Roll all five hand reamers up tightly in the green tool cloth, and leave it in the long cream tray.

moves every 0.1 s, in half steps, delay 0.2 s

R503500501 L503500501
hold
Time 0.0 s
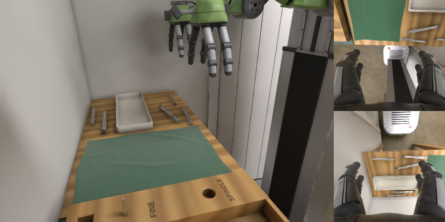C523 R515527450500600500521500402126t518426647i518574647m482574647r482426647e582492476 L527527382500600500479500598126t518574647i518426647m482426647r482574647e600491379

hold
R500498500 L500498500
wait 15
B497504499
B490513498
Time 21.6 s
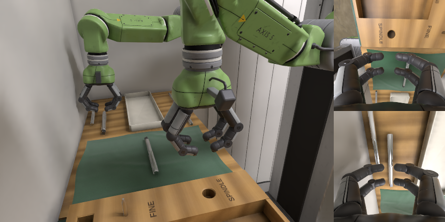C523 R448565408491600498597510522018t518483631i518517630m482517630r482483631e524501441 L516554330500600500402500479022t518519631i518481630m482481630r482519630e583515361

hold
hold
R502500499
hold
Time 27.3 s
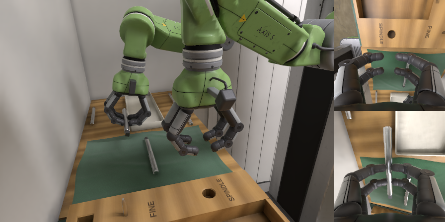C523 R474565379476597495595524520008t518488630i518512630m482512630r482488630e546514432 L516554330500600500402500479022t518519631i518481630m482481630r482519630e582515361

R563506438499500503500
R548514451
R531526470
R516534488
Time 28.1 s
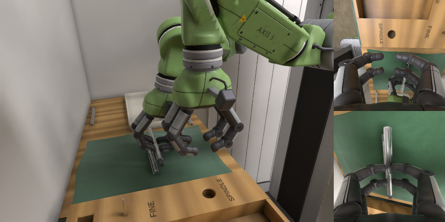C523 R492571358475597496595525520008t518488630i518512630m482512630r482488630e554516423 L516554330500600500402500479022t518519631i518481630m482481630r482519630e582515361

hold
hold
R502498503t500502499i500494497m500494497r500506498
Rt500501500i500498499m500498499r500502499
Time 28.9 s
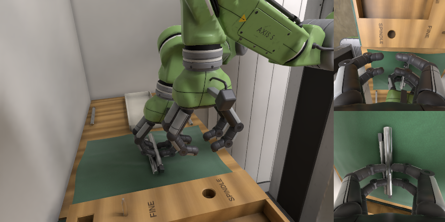C523 R492575358475597495595526520009t518487630i518512630m482512630r482487631e554517424 L516554330500600500402500479022t518519631i518481630m482481630r482519630e582515361

Ri500505500
hold
hold
hold
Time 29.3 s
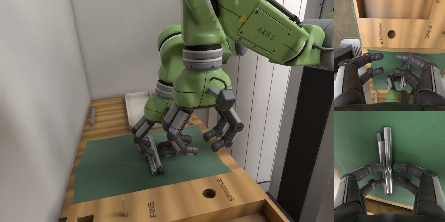C523 R492575358475597495595526520018t518482630i518517630m482517630r482483630e554517424 L516554330500600500402500479022t518519631i518481630m482481630r482519630e582515361

R501494502t500500501m500501500
R501476502
R501456502
R502450503
R502456503
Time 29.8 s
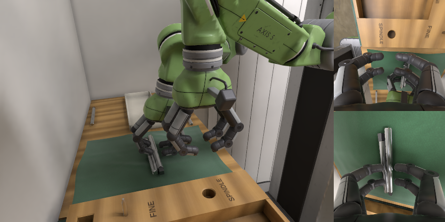C523 R492573358475597495595526520020t518482631i518518630m482518630r482482630e554516424 L516554330500600500402500479022t518519631i518481630m482481630r482519630e582515361

R501474502
hold
hold
hold
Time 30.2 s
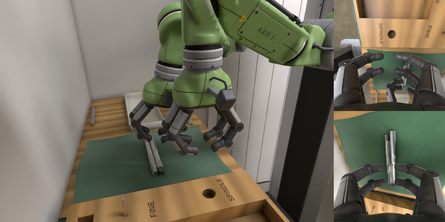C523 R492565358474597495595526520020t518482631i518518630m482518630r482482630e554514423 L516554330500600500402500479022t518519631i518481630m482481630r482519630e582515361

R488498523501500497500t500497500i500503500m500503500r500497500
R474496547501500495500t500492500i500509500m500508500r500491500
R460496570500498493500t500487501i500514500m500513500r500486500
R450498585501498490500t500485506i500517508m500517508r500483508
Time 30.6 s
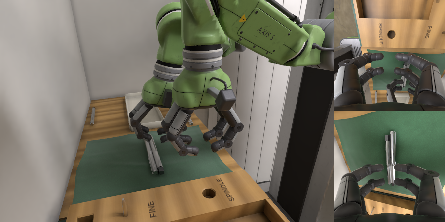C523 R491565360475597495595525520021t518481631i518518630m482519630r482482630e553514424 L516554330500600501402500479022t518519631i518481630m482481630r482519630e582515361

R443496593503498489500t500485512i500518515m500518515r500482515
R443496596503498489500t500484513i500517514m500518514r500482514
R444496595503498489500t500484509i500518508m500518508r500482508
R444496595505500488500t500483504i500517503m500517503r500483503
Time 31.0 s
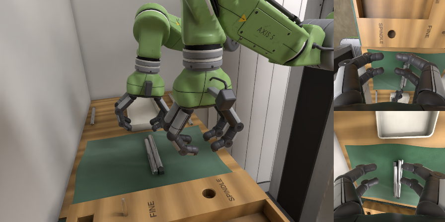C523 R481564376482598496596519521056t518464637i518537638m482537638r482463638e548514432 L516554330500600501402500479022t518519631i518481630m482481630r482519630e582515361

R442494594505500488500t500480502i500518501m500518501r500482501
R443496596503498489500t500481500i500518500m500518500r500482500
R443496596503498489500t500486500i500515500m500515500r500485500
R444496595503498489500t500492500i500510500
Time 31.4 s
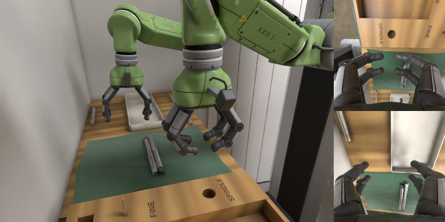C523 R471564394490599498597511522094t518446647i518556646m482556647r482444647e540511439 L516554330500600501402500479022t518519631i518481630m482481630r482519630e582515361

R444494591503498489500t500494500m500504500r500496500
R450496585504498491500
R460496567503500494500t500499500
R474496547502500496500
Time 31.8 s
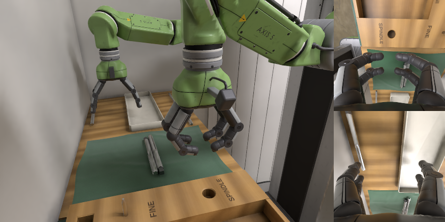C523 R457563416500600499597501524126t518427647i518574646m482574647r482426647e529505446 L516554330500600500402500479022t518519631i518481630m482481630r482519630e582515361

R487496526
R498498508500500500500
R503498501
hold
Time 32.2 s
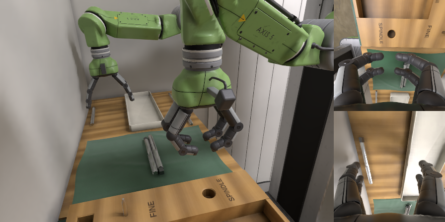C523 R450563427504600501597496525126t518426647i518574647m482574647r482426647e522500449 L516554330500600500402500479022t518519631i518481630m482481630r482519630e583515361

R503502501
R496514500
R490528499e484488496
R491534501
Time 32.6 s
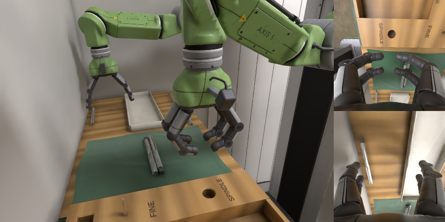C523 R450563427504600501597496525126t518426647i518574647m482574647r482426647e522500449 L516554330500600500402500479022t518519631i518481630m482481630r482519630e582515361

R499534503
R512526505
R525516506
R537508508
